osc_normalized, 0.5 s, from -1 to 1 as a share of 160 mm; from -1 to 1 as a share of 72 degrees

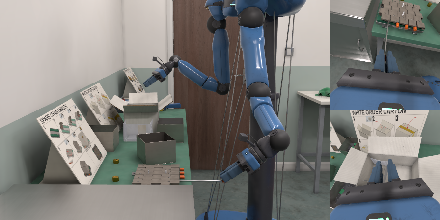R 485 -287 266, 82 9 -57, 11 -99 0, 19. L 369 641 44, 78 -20 -59, -25 -97 -1, 11. Base. Camera 819 1713 512, -21 -96 -19, -98 22 -1

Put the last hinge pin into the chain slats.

[0.000, 0.000, 0.000, 0.000, 0.000, 0.000, 0.59, 0.157, -0.040, -0.005, 0.003, -0.006, 0.000, 1.00, 0.000, 0.000, 0.000]
